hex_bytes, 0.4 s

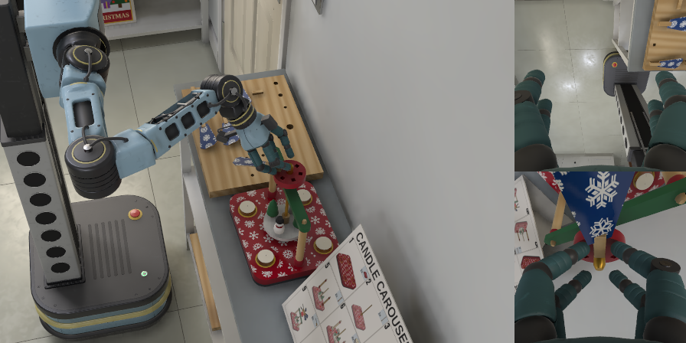R 95 1212 1070, 59 80 -14, 21 2 98, 21, tips 19 -18 131, 19 19 131, -19 18 131, -19 -18 131. L -112 1155 1722, 0 100 0, 23 0 -97, 112, tips 19 66 131, 19 -66 131, -19 -66 131, -19 66 131. Base. Camera 1475, 3 76 65, 100 -4 0

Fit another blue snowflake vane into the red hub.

7B48366B7832806845CF4800800800800800800800800800800800800800800800800800800000800800800800800800800800800800800800800800800
